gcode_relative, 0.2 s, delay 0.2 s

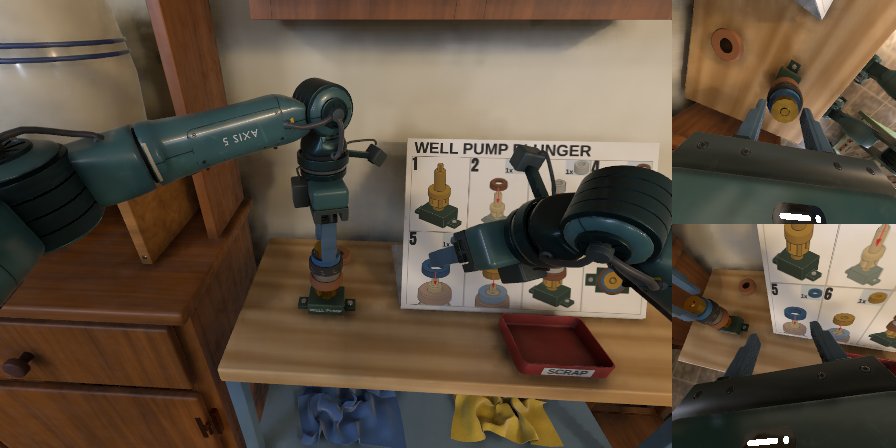R 483 -152 163, 66 25 -71, 35 -94 0, 70. L 527 46 141, 0 0 -100, -96 -27 0, 48. Base. Camera 118 5 442, 84 5 -54, 6 -100 0

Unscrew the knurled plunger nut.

T2 G91 G1 X-0.1 Y-0.1 Z-0.3 A0.0 B0.0 C0.0 S7.7
